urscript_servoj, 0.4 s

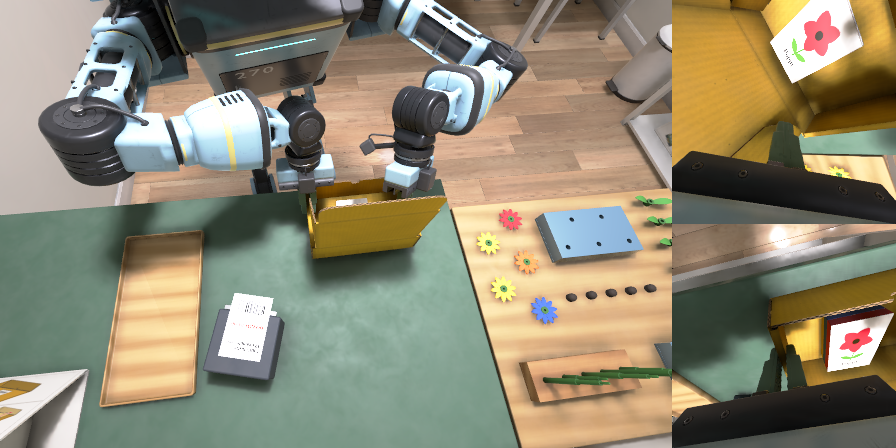R joints 135 16 -102 115 -101 84 -69, 460 -28 64, 32 -7 -94, 20 98 -1, 9. L joints 109 39 -67 113 -118 86 -78, 574 133 129, 50 -19 -84, -44 79 -44, 0. Torso joints 329. Base. Camera 785 -102 707, -38 17 -91, 33 94 4
servoj([2.3505, 0.2773, -1.7878, 2.0022, -1.7634, 1.4641, -1.2017]) # right
rq_move(235) # right
servoj([1.9111, 0.6843, -1.1635, 1.9751, -2.0612, 1.5035, -1.3592]) # left
rq_move(255) # left
set_torso([0.329])
set_base([0.000, 0.000, 0.0000])

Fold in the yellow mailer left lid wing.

servoj([2.3401, 0.2770, -1.7975, 2.0001, -1.7732, 1.4539, -1.2057]) # right
rq_move(241) # right
servoj([1.8551, 0.8440, -1.0588, 2.0075, -1.8532, 1.4321, -1.4389]) # left
rq_move(220) # left
